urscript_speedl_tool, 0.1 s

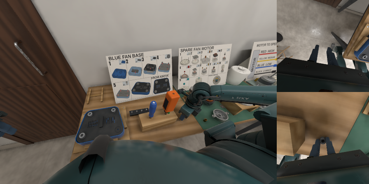R 258 480 268, -1 100 0, 78 1 62, 20. L -502 356 135, -1 100 0, 98 1 21, 27. Base. Head -19 46. Camera 501, 0 72 70, 100 0 0

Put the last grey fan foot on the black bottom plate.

speedl(in_tool([0.178, 0.062, -0.053, 0.00, 0.00, -0.53]), a=5) # right
rq_move(227) # right
speedl(in_tool([0.000, 0.000, 0.000, 0.00, 0.00, 0.00]), a=5) # left
rq_move(192) # left
set_base([0.000, 0.000, 0.00])
set_head([0.00, 0.00])
